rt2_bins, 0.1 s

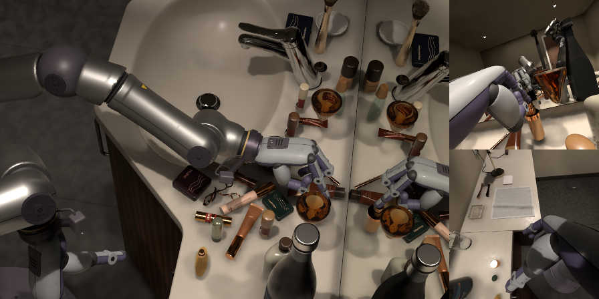R 386 -285 246, 63 1 -78, -53 -72 -44, 106, tips 16 -12 136, 28 115 137, 6 116 138, -18 116 134. L 807 -70 99, 57 -46 -68, -76 2 -65, 0, tips 23 -48 89, 23 -57 139, 6 -37 99, -11 -30 88. Camera 474 -742 1353, 11 53 -84, 99 -14 4

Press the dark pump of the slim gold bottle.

0 128 128 128 128 128 128 0 128 128 128 128 128 128 128 128 128 128 128 128 128 128 128 128 128 128 255 128 128 128 128 130 127 128 128 128 128 128 128
